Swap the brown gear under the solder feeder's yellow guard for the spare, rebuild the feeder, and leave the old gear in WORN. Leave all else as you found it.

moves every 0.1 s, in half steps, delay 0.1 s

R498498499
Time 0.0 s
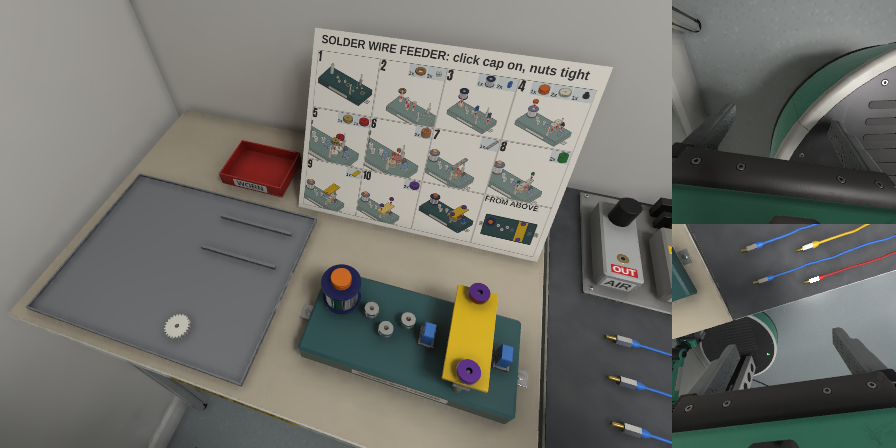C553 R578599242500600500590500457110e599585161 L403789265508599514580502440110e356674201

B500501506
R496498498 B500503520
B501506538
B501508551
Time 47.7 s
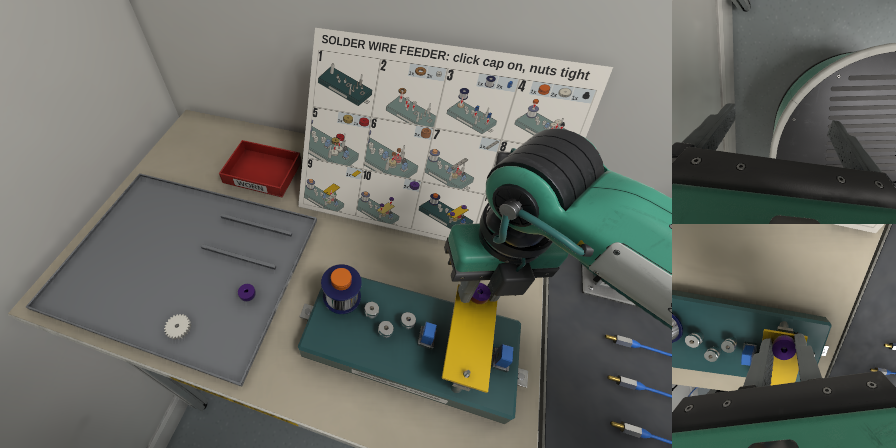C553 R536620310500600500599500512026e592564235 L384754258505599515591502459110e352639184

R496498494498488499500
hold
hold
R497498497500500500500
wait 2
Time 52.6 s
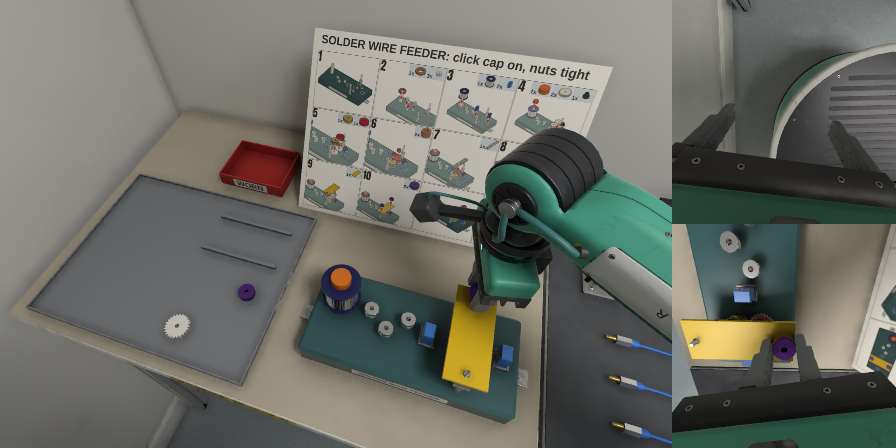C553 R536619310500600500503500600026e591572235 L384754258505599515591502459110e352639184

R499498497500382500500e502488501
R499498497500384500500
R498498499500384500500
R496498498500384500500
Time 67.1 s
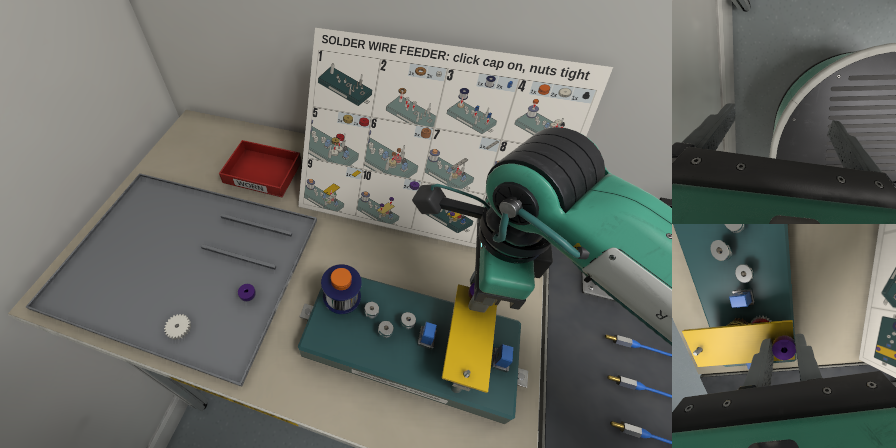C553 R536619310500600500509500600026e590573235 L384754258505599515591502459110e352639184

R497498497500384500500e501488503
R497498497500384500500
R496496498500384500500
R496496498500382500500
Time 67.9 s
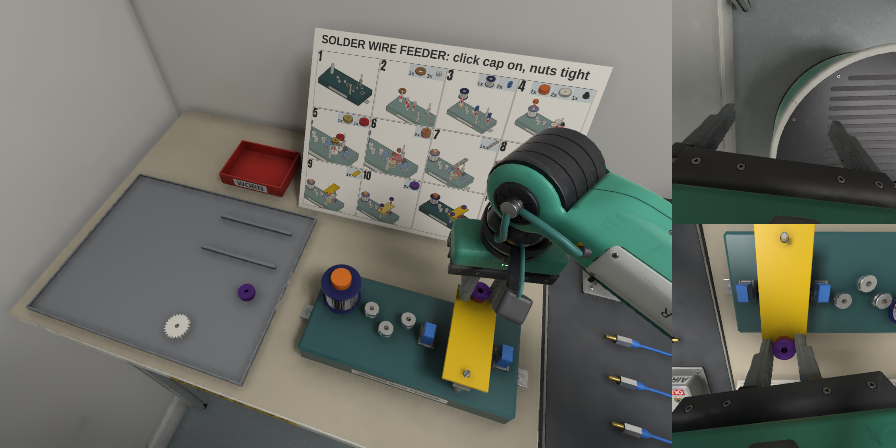C553 R536619309500600500400500494026e591569235 L384754258505599515591502459110e352639184

R496498498500382500500
R494498498500384500500
R494498498500384500500
R494498498500384500500
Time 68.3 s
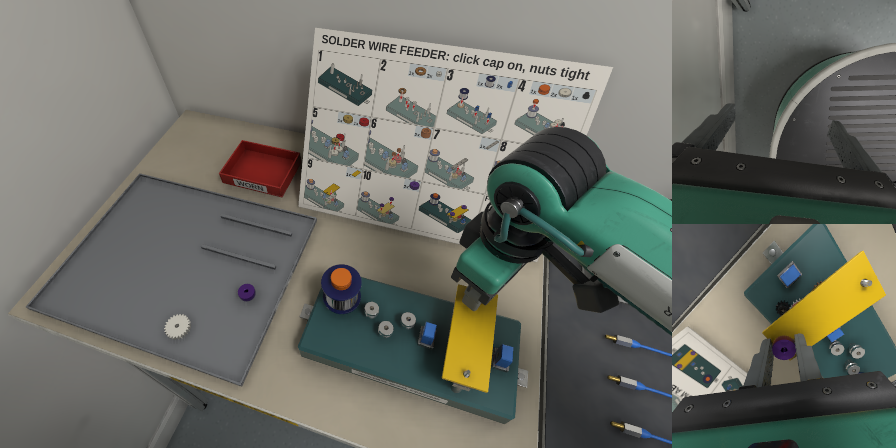C553 R536619309500600500440500420026e591568235 L384754258505599515591502459110e352639184

R494498498500384500500e502488501
R494498498500384500500
R493498497500384500500
R493498497500382500500
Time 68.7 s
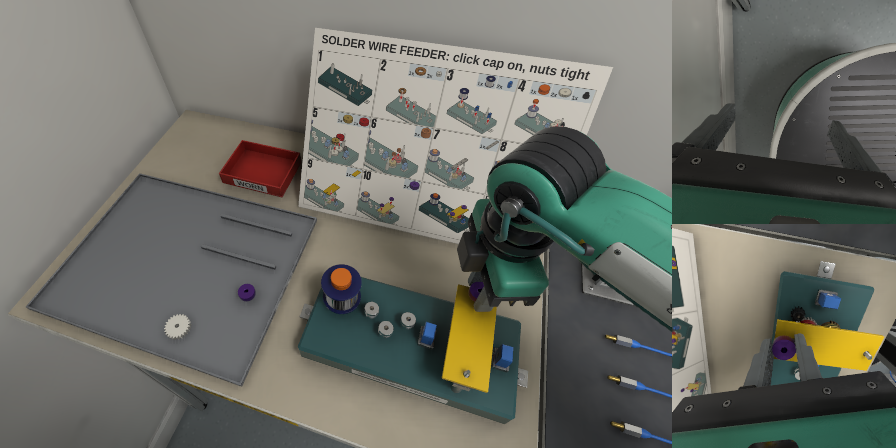C553 R536619310500600500523500403026e591567235 L384754258505599515591502459110e352639185

R493498497500384500500
R493498495500382500500
R493498495499382502500
R493498495497386501500
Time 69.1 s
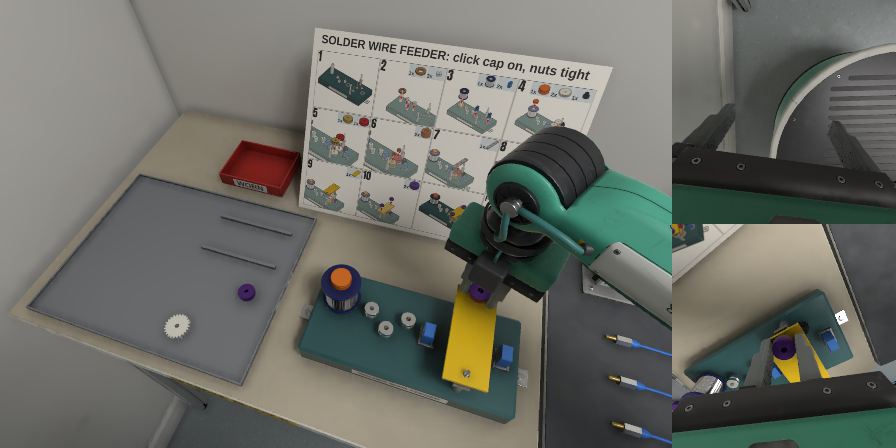C553 R536619310500600500589500454026e591566235 L384754258505599515591502459110e352639185

R495498496498406499500
R495498496500432500500
R495498496500462500500e502490501
R495498496498484499500
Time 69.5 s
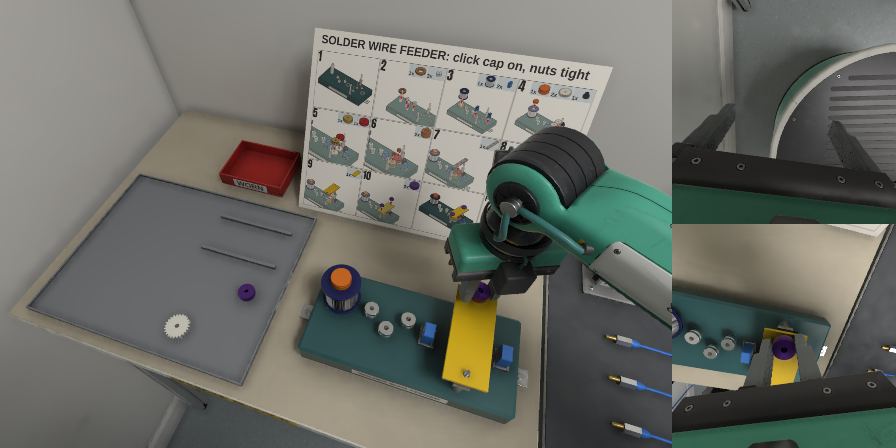C553 R536619310500600500599500511026e591566235 L384754258505599515591502459110e352639184

hold
hold
R496498498500500500500
hold
hold
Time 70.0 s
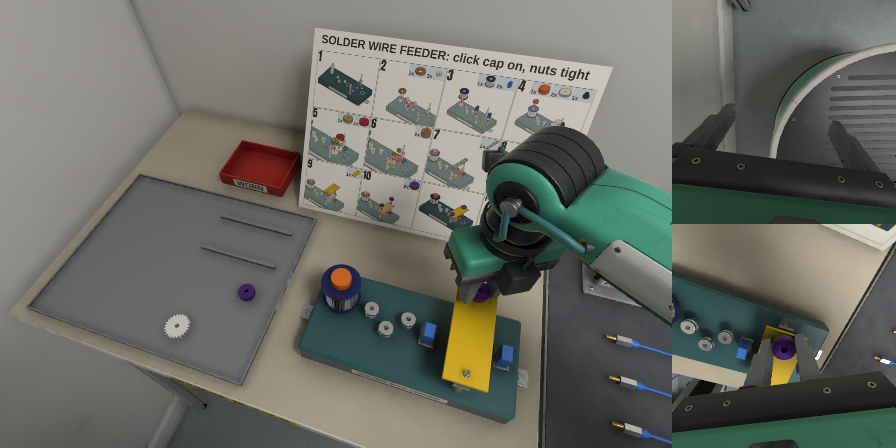C553 R536619310500600500598500519026e592565235 L384754258505599515591502459110e352640184

hold
R497498497500500500510
R497498497500500500508
R498498499
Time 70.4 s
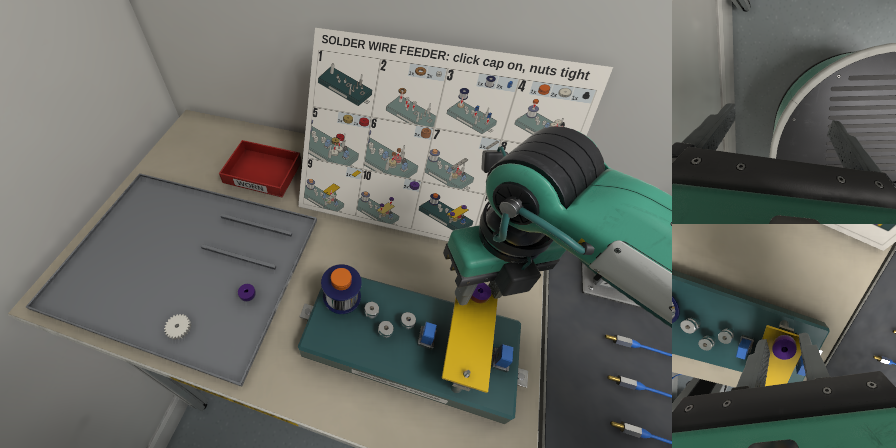C553 R536619309500600500598500519034e592565235 L384754258505599515591502459110e352640184

R498498499500524500500
R497498497500556500500
R497498497500584500500
R497496497500604500500
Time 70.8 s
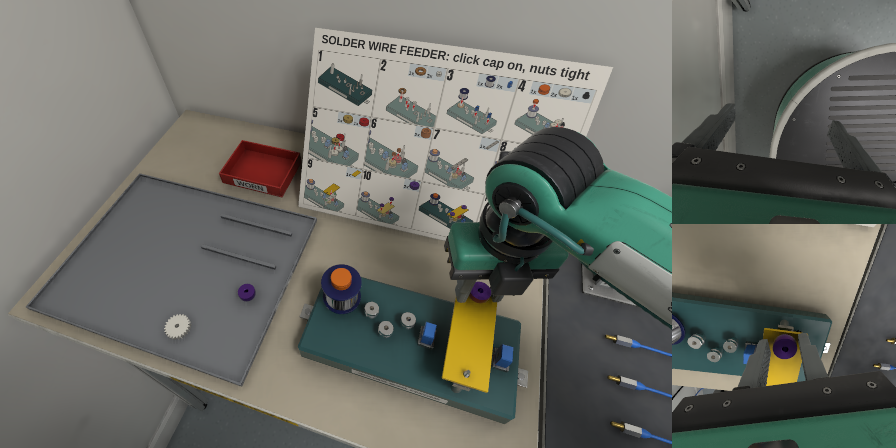C553 R536619309500600500598500482034e591566235 L384754258505599515591502459110e352640184

R499496497500612500500
R499498497500616500500e500500500
R498498499500616500500
R498498499500616500500
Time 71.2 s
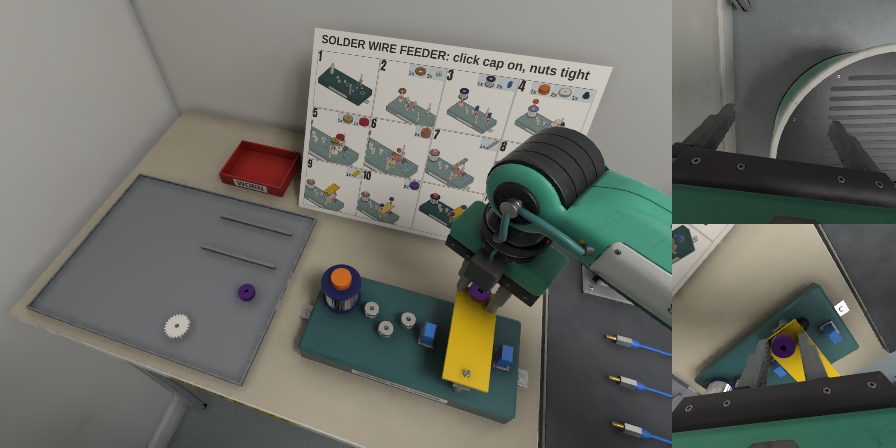C553 R536619309500600500551500414034e591566235 L384754258505599515591502459110e352640184

R496500498500616500500
R498498499501616498500
R498498499501616498500
R498498499500616500500e500500500
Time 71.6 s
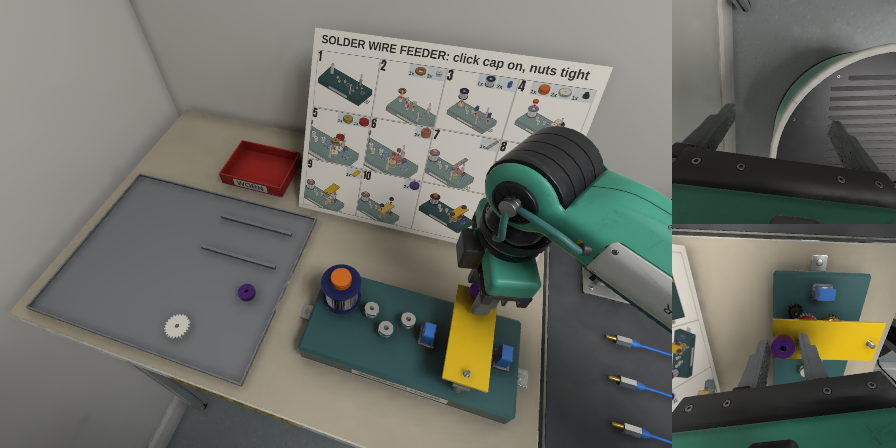C553 R536619309500600499467500406034e591568235 L384754258505599515591502459110e352640184

R499498497502616501500
R499496497501616498500
R498498499500616500500
R498498499500616500500
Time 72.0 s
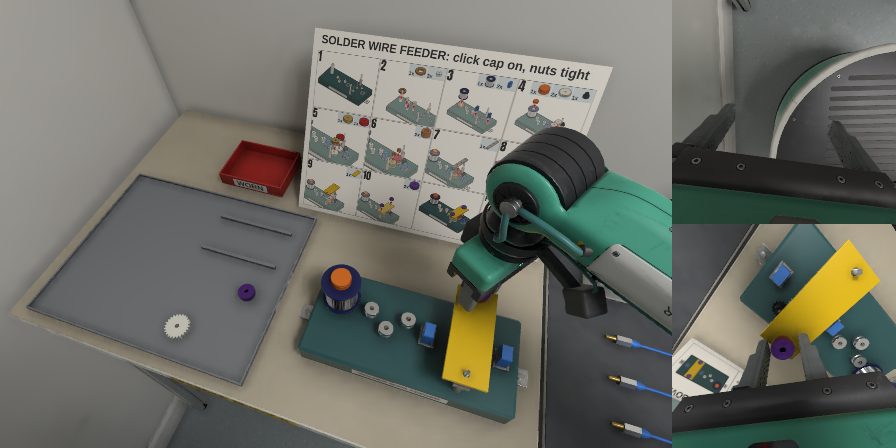C553 R536619309500600500407500464034e591569235 L384754258505599515591502459110e352639184

R499498497500616500500e500502500
R496498498501616498500
R496498498501616498500
R496498498500616500500
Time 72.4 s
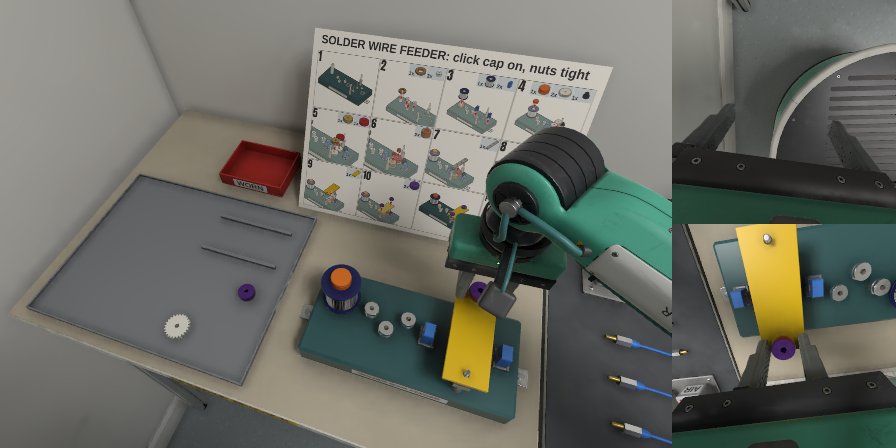C553 R536619309500600500412500548034e591570235 L384754258505599515591502459110e352640184

R499498497500616500500
R498498499500616500500e500502500
R498498499500616500500
R498498499500616500500
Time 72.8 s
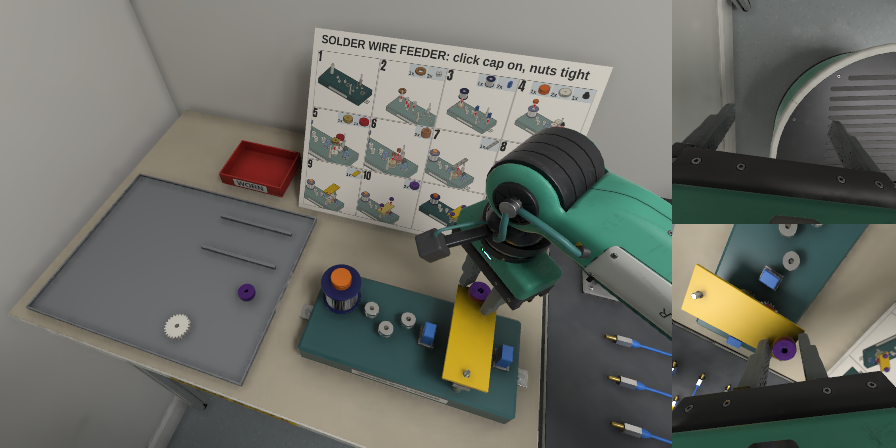C553 R536619309500600500479500598034e591571235 L384754258505599515591502459110e352640184

R499498497500600500500
R499498497501572498466
R498496499501544498500
R497498497498518499500
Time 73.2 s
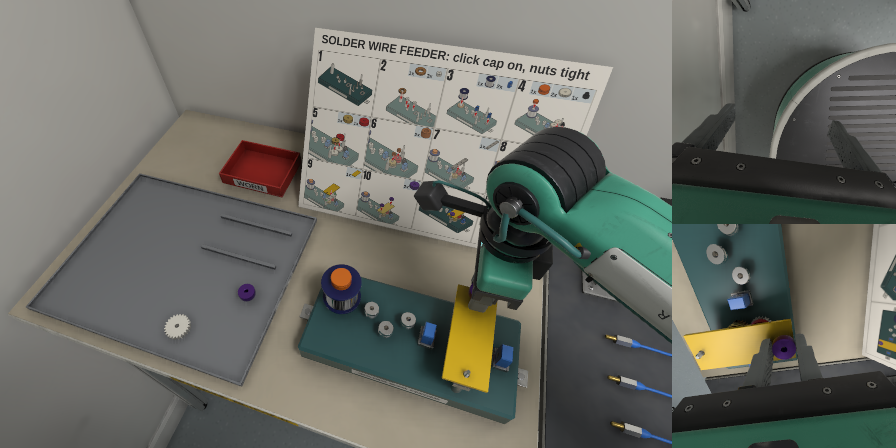C553 R536619310500600500536500593026e590572235 L384754258505599515591502459110e352640184

hold
hold
R497498497500478500500
R497498497500446500500
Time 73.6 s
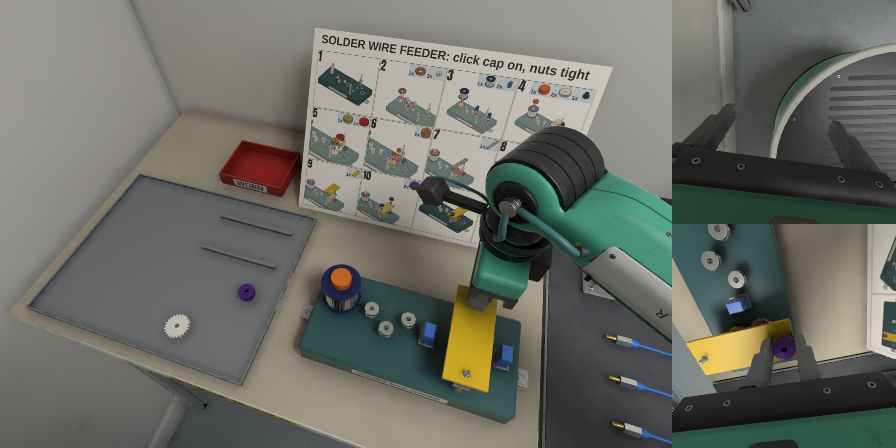C553 R536619310500600500532500595025e591572235 L384754258505599515591502459110e352640184

R497498497500416500500e502488501
R497498497500394500500
R497496497498384499500
R497496497498382499500
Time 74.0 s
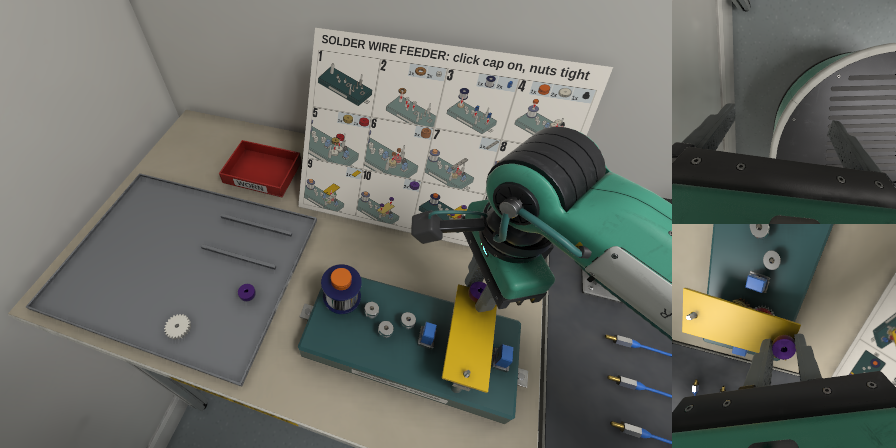C553 R536619309500600500472500596025e591571235 L384754258505599515591502459110e352640184

R497496497500382500500
R497496497500382500500
R496496498498382499500
R496496498498382499500e500490504
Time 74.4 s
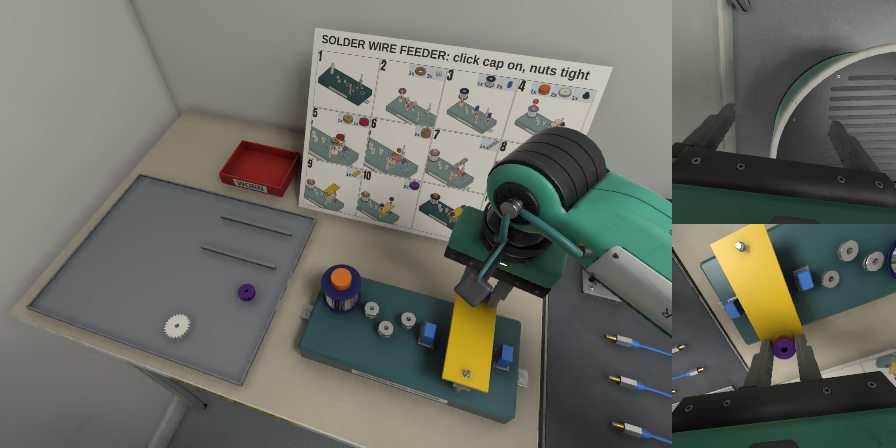C553 R536619309500600500405500530025e591570235 L384754258505599515591502459110e352640184

R496496498500384500500
R496496498500384500500
R496496498500384500500
R494496498500384500500
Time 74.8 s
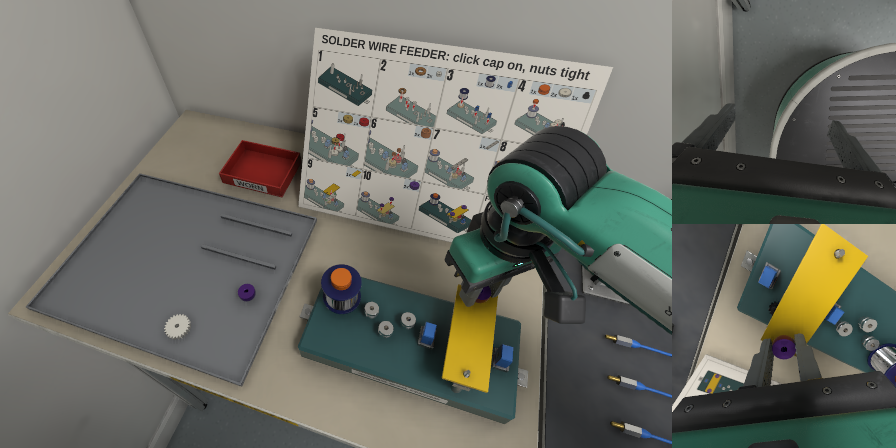C553 R536619309500600500415500447025e591568235 L384754258505599515591502459110e352640184

R494496498500384500500
R494496498500382500500e501490503
R494496498500384500500
R494496498500384500500
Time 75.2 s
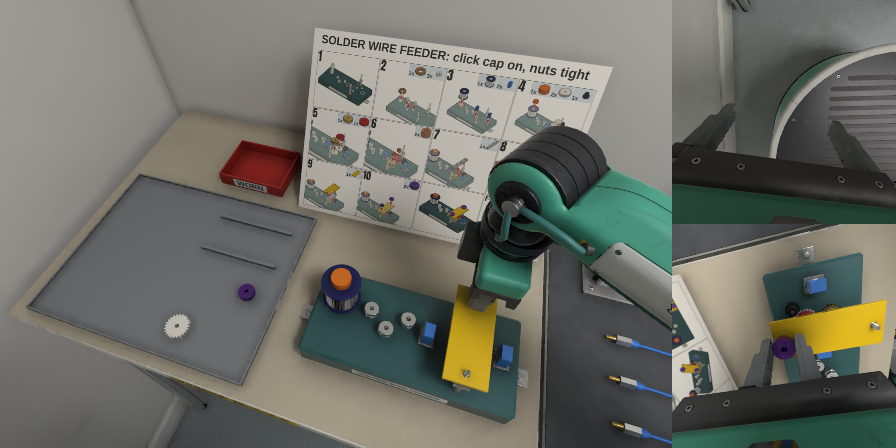C553 R536619309500600500486500401025e591567235 L385754258505599515591502459110e352640184

R494494498500384500500
R495494496500382500500
R495494496500384500500
R495494496500384500500e502488501
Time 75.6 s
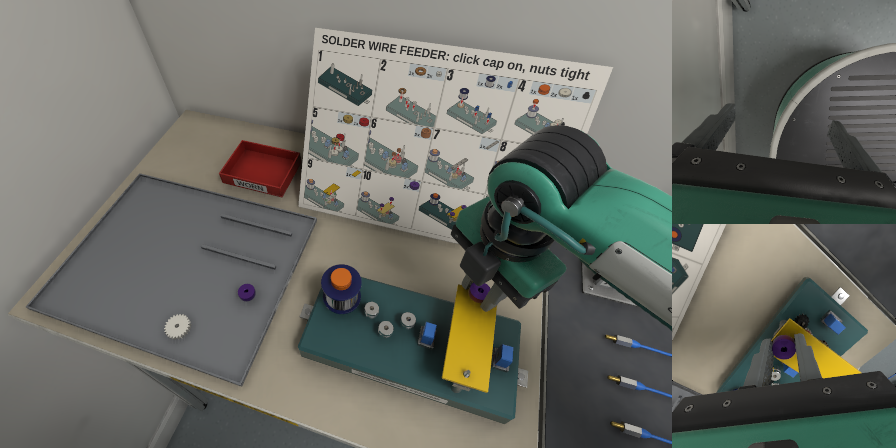C553 R536619310500600500566500425025e591567235 L384754258505599515591502459110e352640184

R495494496500384500500
R495494496500384500500
R494496498498400499500
R495498496498426499500
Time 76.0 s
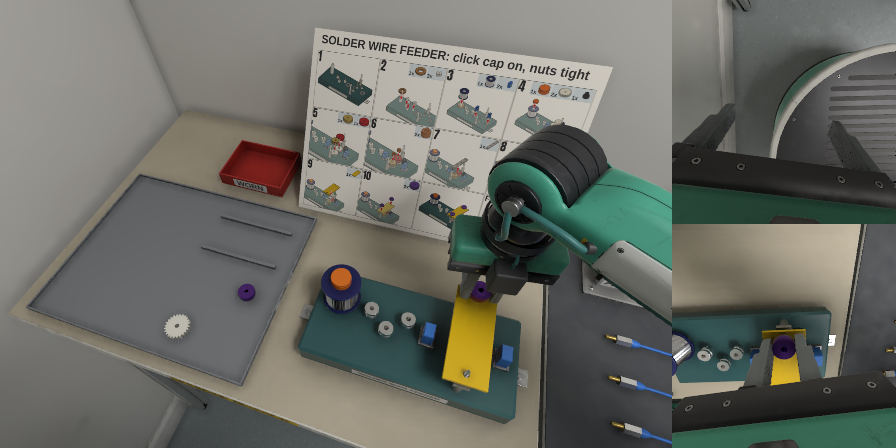C553 R536618310500600500600500490025e592565235 L384754258505599515591502459110e352640184

R497498497500456500500
R497498497500482500500
hold
hold
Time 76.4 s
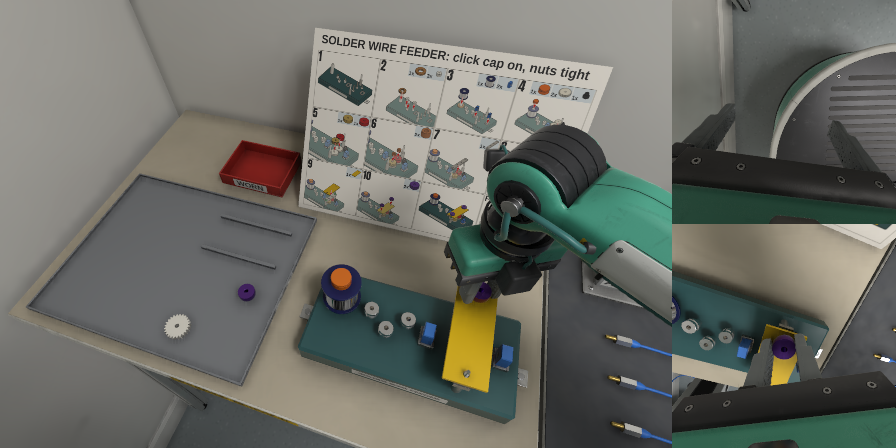C553 R536618310500600500598500518025e592565235 L384754258505599515591502459110e352640184

R495486496
R490474498
R461464499500506500500
R426462501500514500500
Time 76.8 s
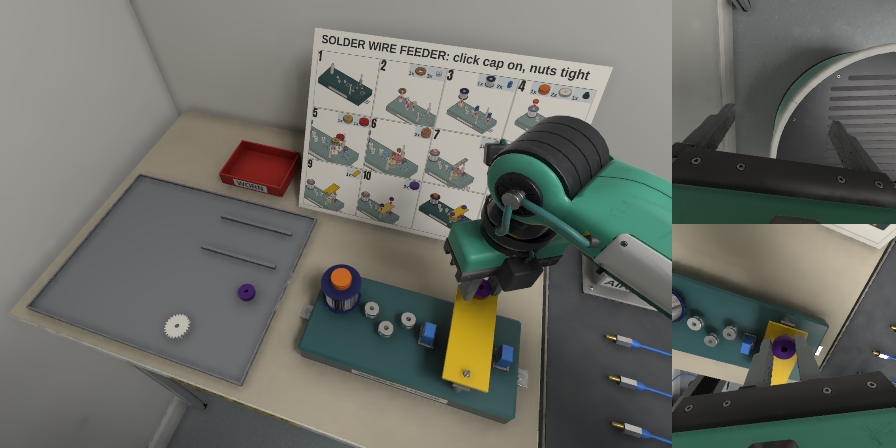C553 R533614309500600500599500516025e591564237 L384754258505599515591502459110e352640184

R394470505500518500500
R376484506500518500500e457500586
R368494505500516500500e444502596
R370496504499516502500
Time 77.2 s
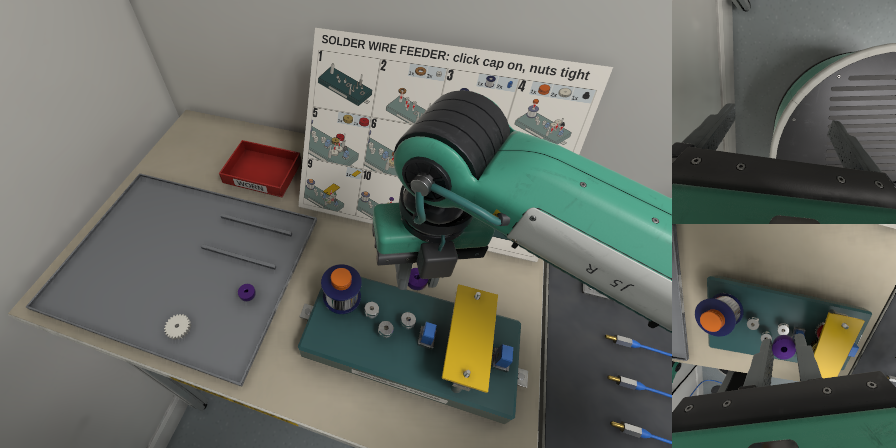C553 R508610311501600500600499503025e582564255 L384754258505599515591502459110e352640184

R368498503499516502500
R368498505502516501500
R370500506502518501500
R370506504499518502500
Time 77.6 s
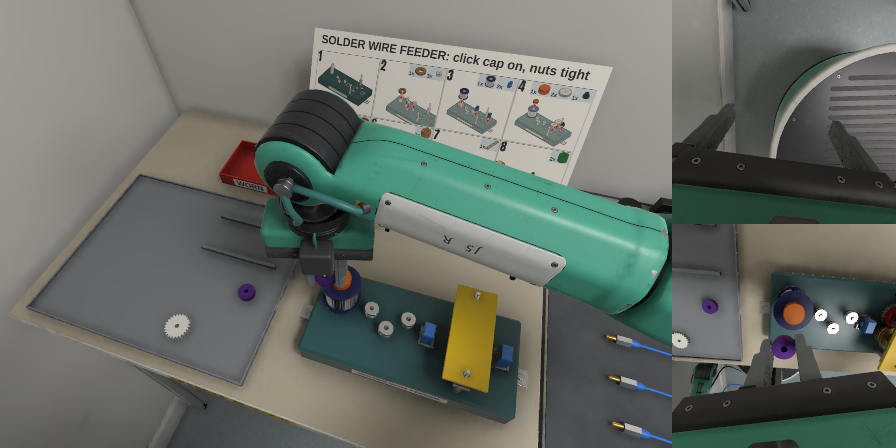C553 R483610312501600500600499492025e569566270 L384754258505599515591502459110e352640184

R376526502499516502500
R386548502502516501500
R414578503502516501500
R442602499502516501500
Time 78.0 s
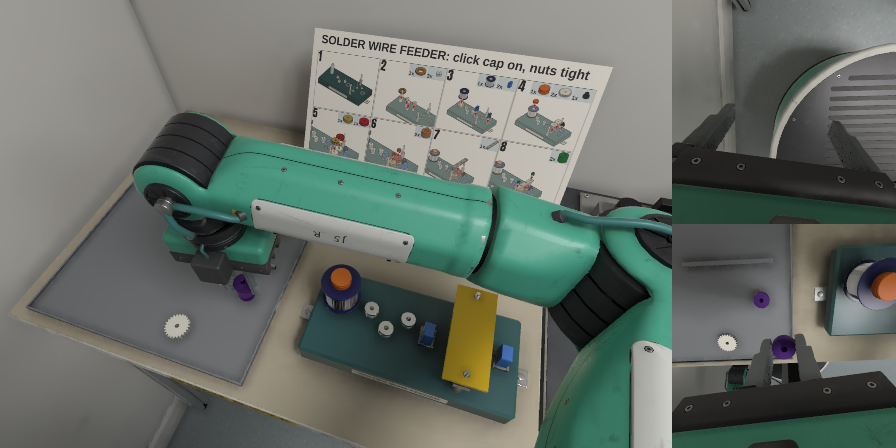C553 R456621313501600499598499478025e544573287 L384754258505599515591502459110e352640184

R470600498501516503500
R490586498501514503500
R501560498502510501500
R503536497
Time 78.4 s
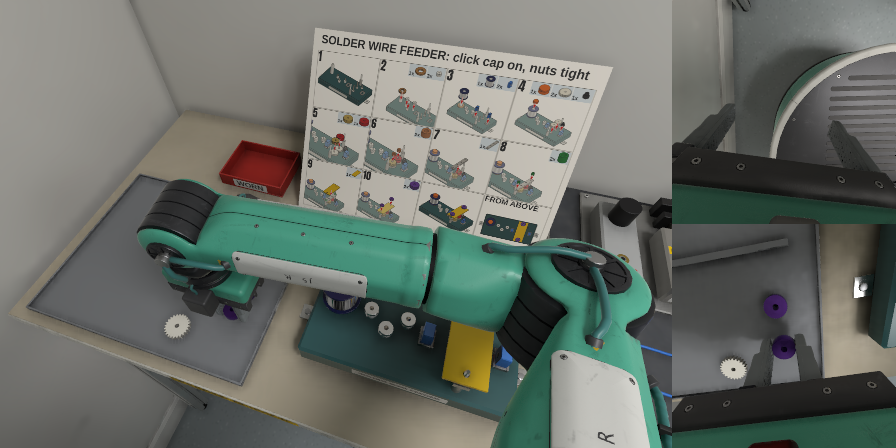C553 R452639313500600500595500468025e540584286 L384754258505599515591502459110e352640184

R503518497500500500500
R503510499
R501504498
hold
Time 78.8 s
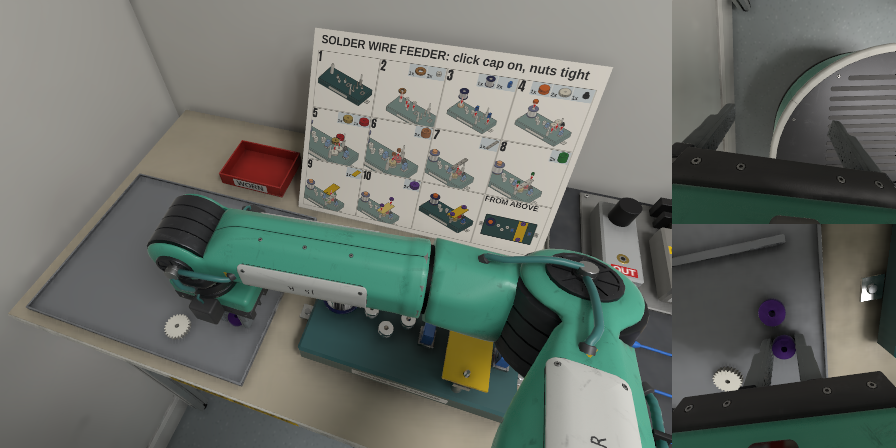C553 R452642313500600500595500468025e541585286 L384754258505599515591502459110e352640184

hold
R501498498
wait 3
R501498498500500500514
hold
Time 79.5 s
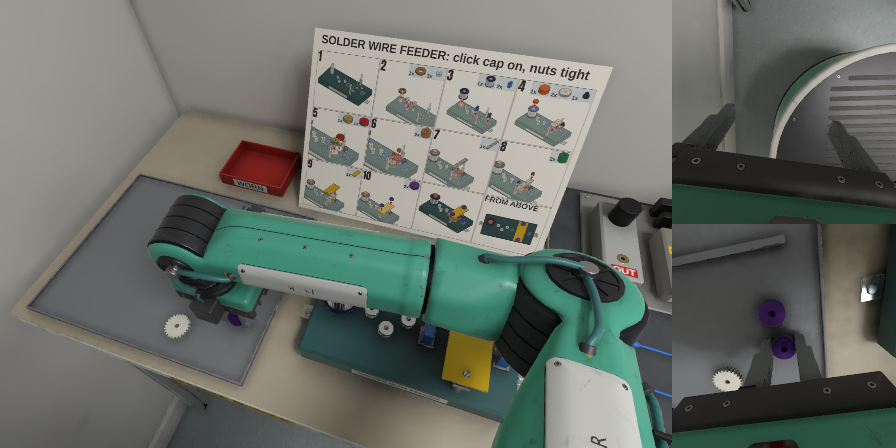C553 R452642313500600500595500468036e541585286 L384754258505599515591502459110e352640184

hold
hold
R499492497
R499474497
R501450498500500500530
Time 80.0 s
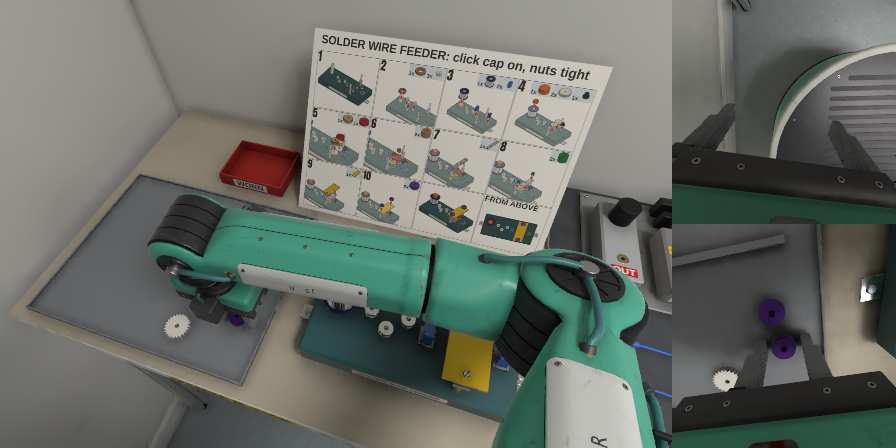C553 R452641313500600500595500468039e541584286 L384754258505599515591502459110e352640184

R505424498
R517404496
R541394491
R569402486
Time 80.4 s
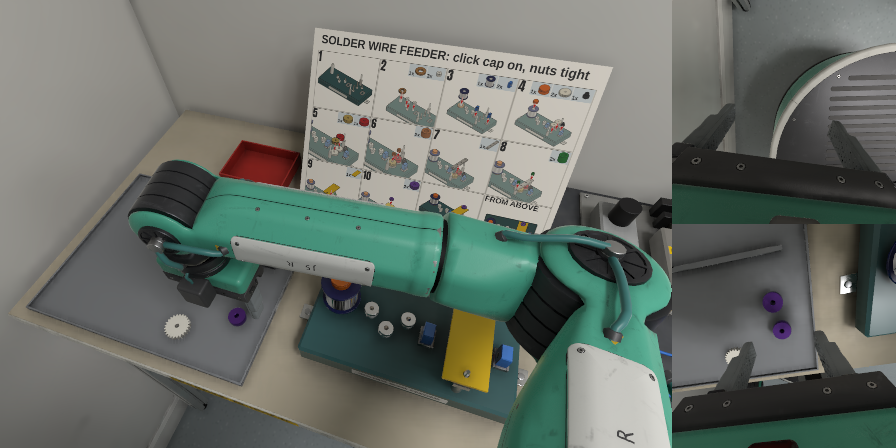C553 R454624312500600500595500468069e545574287 L384754258505599515591502459110e352640184

R598428479
R618456474
R627480471
R629494472
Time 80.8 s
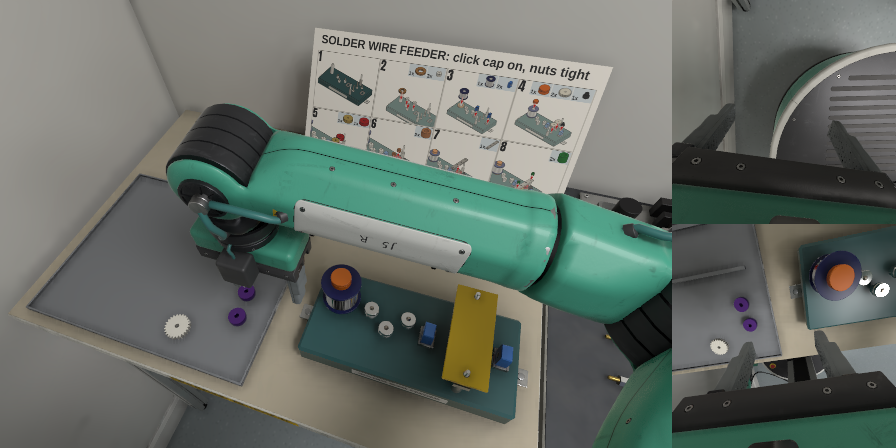C553 R476610308500600500595500468069e565567274 L384754258505599515591502459110e352640184

R629500472
R629500472
R629500472
R626502473
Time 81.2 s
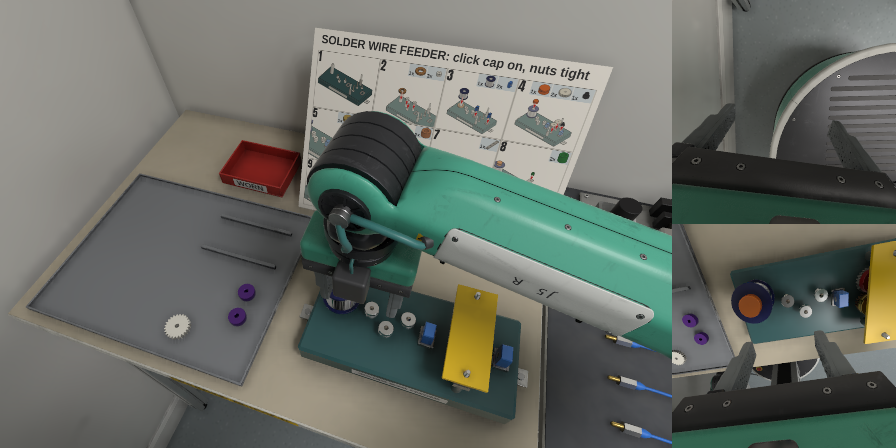C553 R504610303499600500595500468069e584566250 L384754258505599515591502459110e352640184

R622508473501502498500
R603516476
R572526483
R538524492
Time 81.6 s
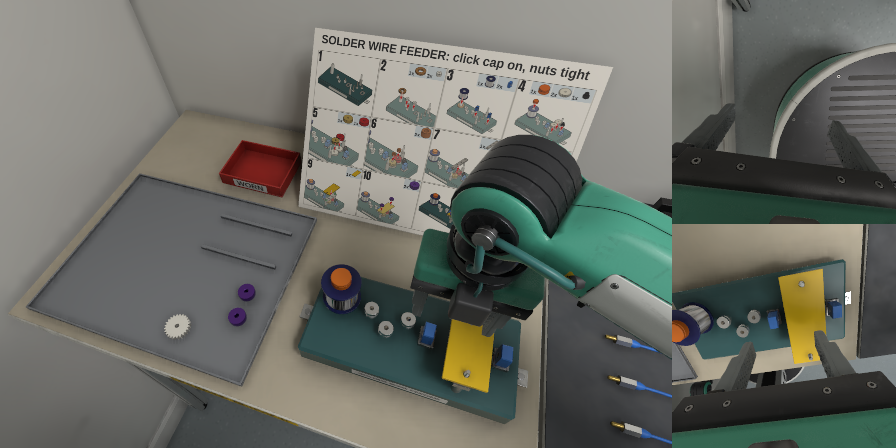C553 R529613297500600500595500467069e593565230 L384754258505599515591502459110e352640184

R514514497
R501502498
hold
hold
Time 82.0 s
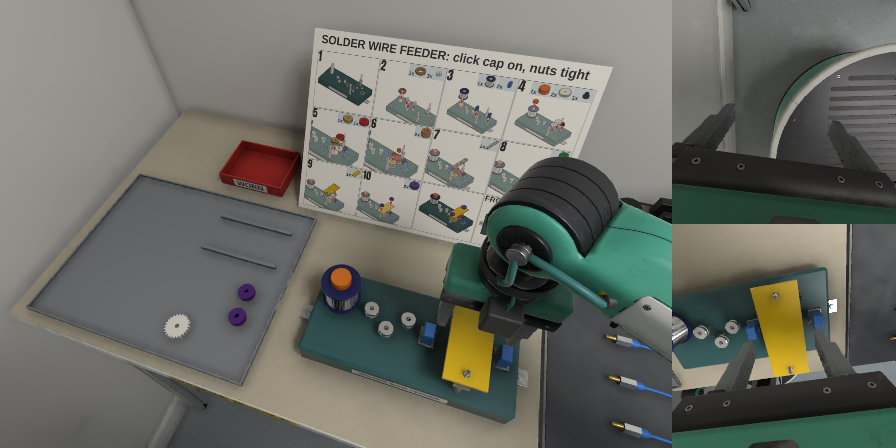C553 R532616297500600500595500467069e594565228 L384754258505599515591502459110e352640184

R498504499
R496512498
R496522498
R497528497
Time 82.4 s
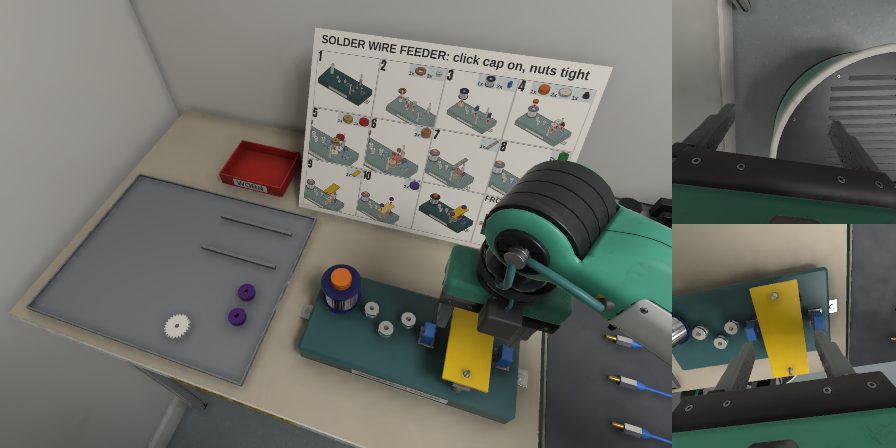C553 R532618297500600500595500467069e594566228 L384754258505599515591502459110e352640184

R499524497
R498514499
R496506498
hold
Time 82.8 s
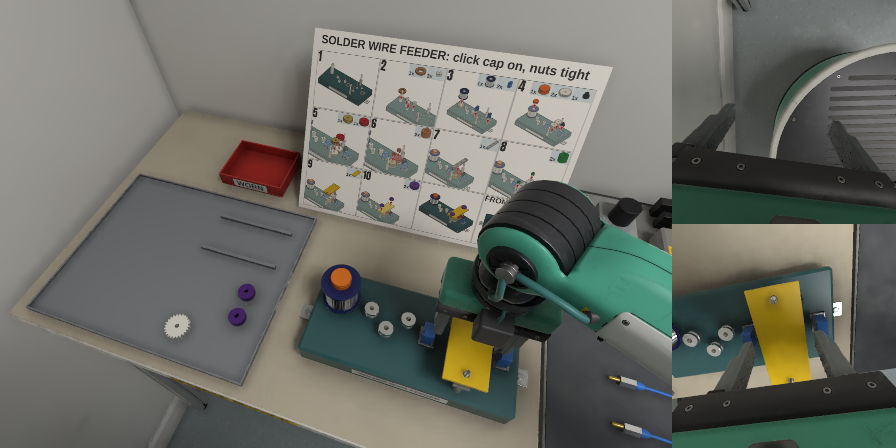C553 R532623297500600500595500467069e594567228 L384754258505599515591502459110e352640184

hold
R498498499500500500460
R498498499500500500460
R498498499500500500460
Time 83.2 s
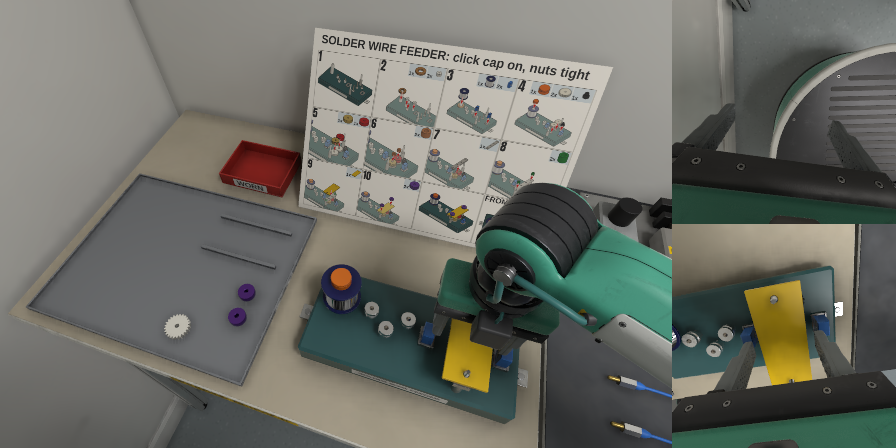C553 R532623297500600500595500467052e594567228 L384754258505599515591502459110e352640184

R499498497500500500490
R499498497500500500490
R498498499500500500490
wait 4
R499488497
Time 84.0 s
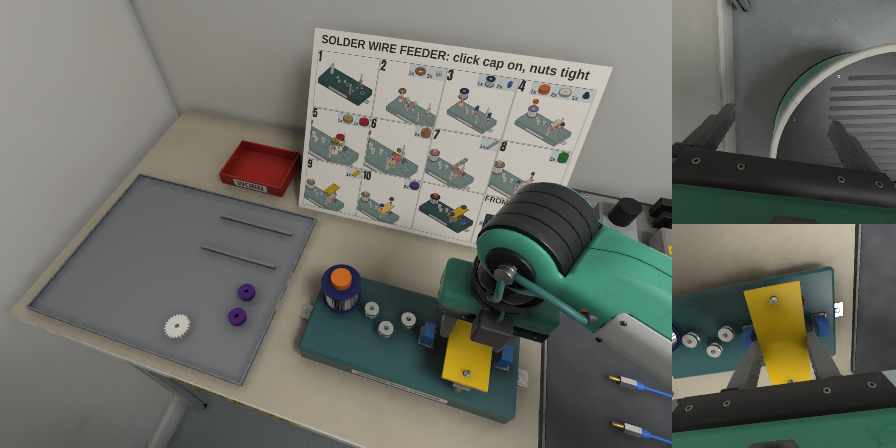C553 R532623297500600500595500467051e594567228 L384754258505599515591502459110e352640184

R499478497
R496468498
R492460503
R471456516
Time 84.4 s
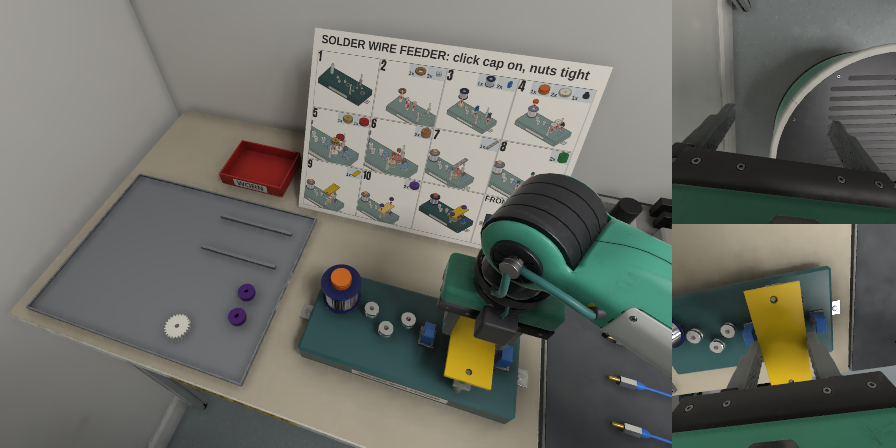C553 R532619297500600500595500467051e594566228 L384754258505599515591502459110e352640184

R446456531e477490569
R420468551e463494597
R404482562
R397492565
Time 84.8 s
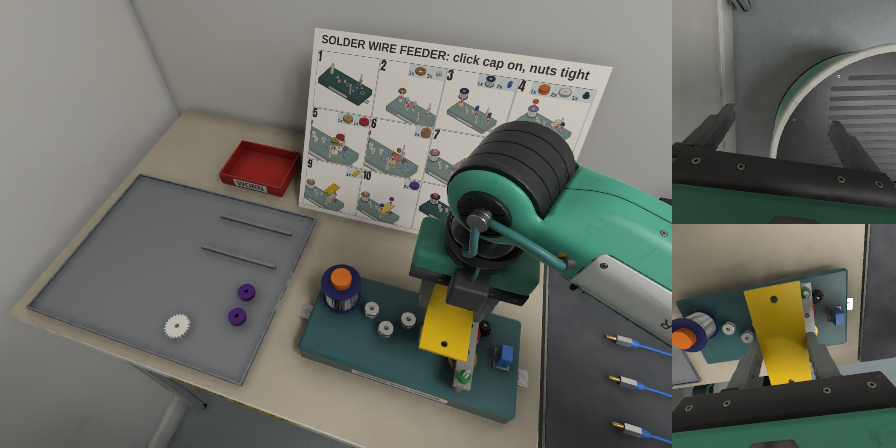C553 R519611305500600499595500467051e586565247 L384754258505599515591502459110e352640184

R397496565
R397498565
R397498563
R397498563
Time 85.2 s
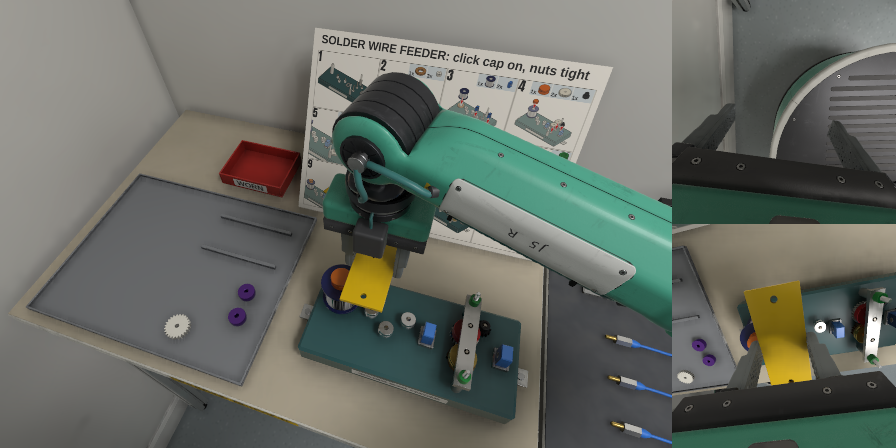C553 R497610320500600499595500467051e570567269 L384754258505599515591502459110e352640184

R397500565
R398502566
R399510564
R405532560
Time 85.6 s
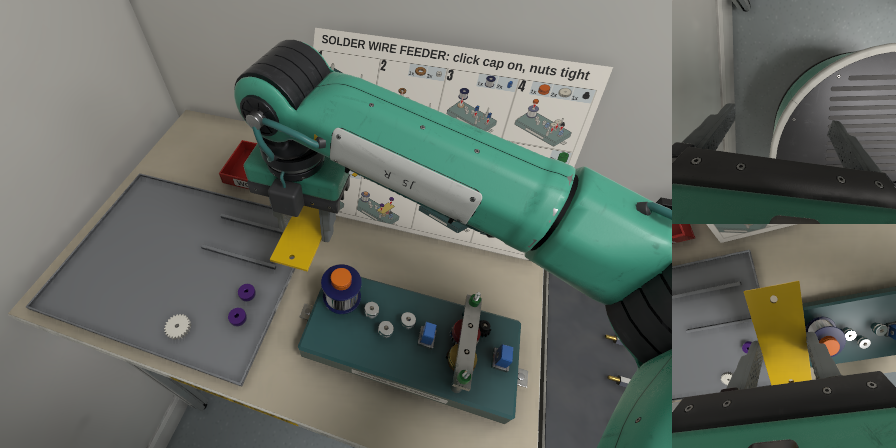C553 R477610332500600499595499467051e555567282 L384754258505599515591502459110e352640184

R417556552
R440582540
R461600525
R482596512502498501500
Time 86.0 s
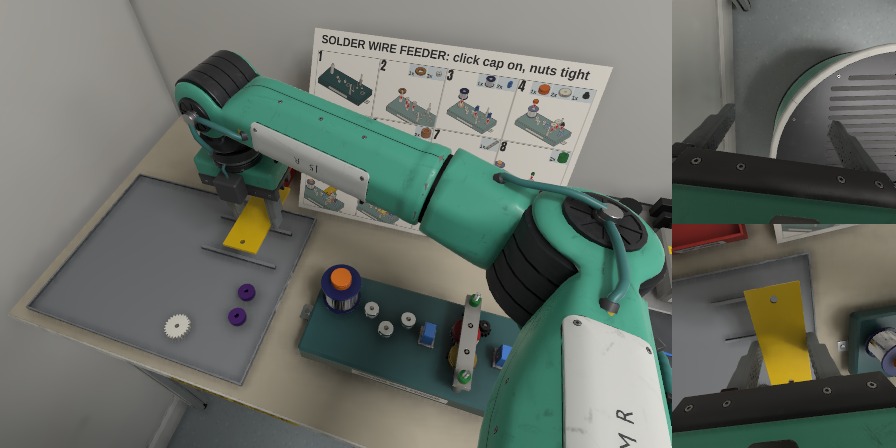C553 R458625344500600499594499467051e534574292 L384754258505599515591502459110e352640184

R497580503
R503556499
R502536496
R502518496
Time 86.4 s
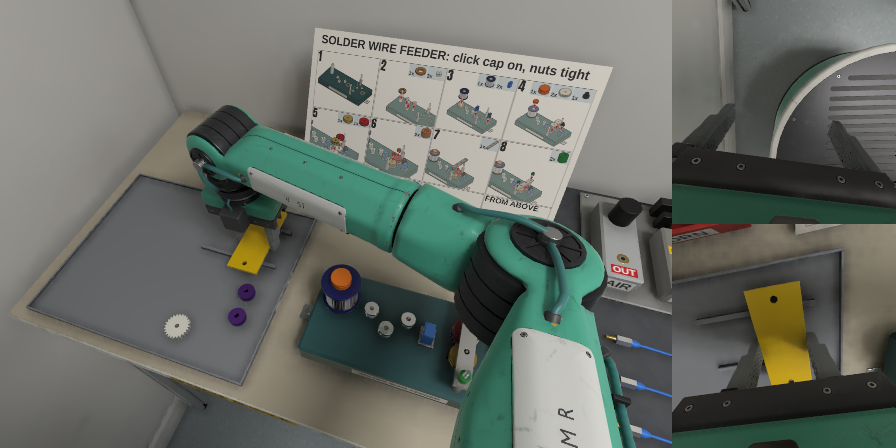C553 R456639345500600499595500468051e532580291 L384754258505599515591502459110e352639184

R502510496
R503504499
hold
hold
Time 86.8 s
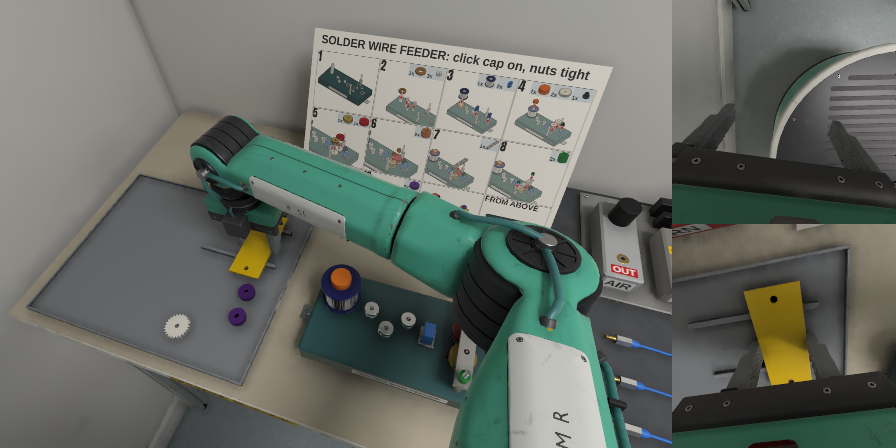C553 R456642345500600500595500468051e532581291 L384754258505599515591502459110e352639184

R501498498
hold
hold
hold
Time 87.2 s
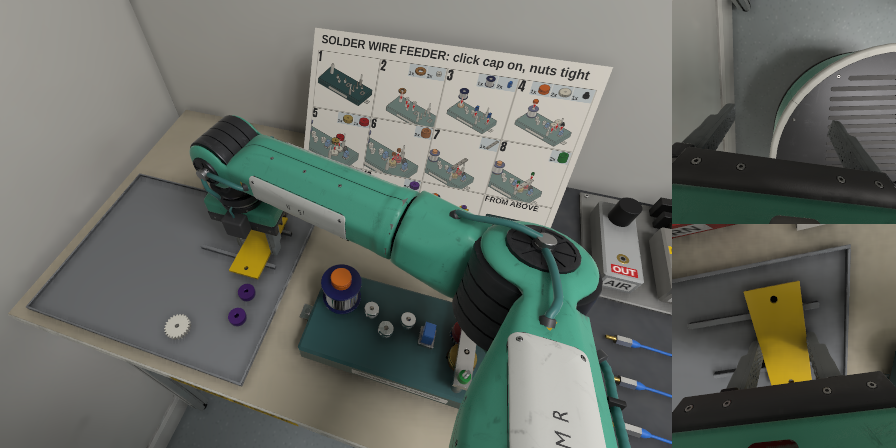C553 R456642345500600500595500468051e532581291 L384754258505599515591502459110e352640184

R501498498500500500516
hold
hold
hold
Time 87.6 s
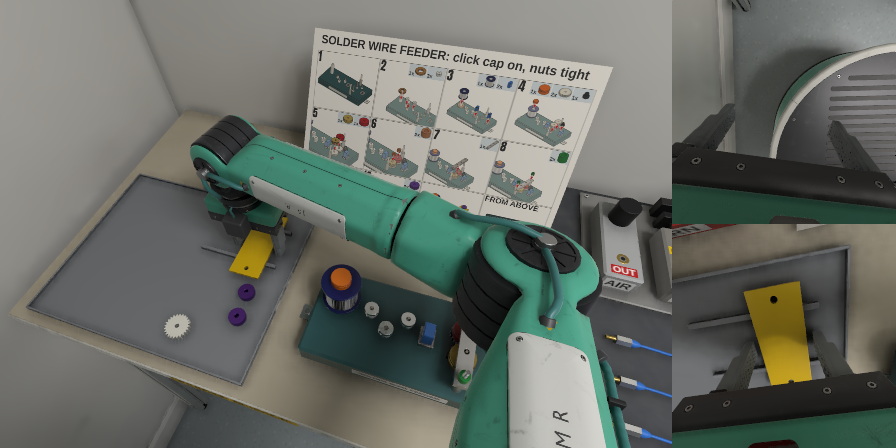C553 R456642345500600499595500468067e532581291 L384754258505599515591502459110e352640184

R501492498
R501476498
R503452497500500500463
R506426496
R514404488
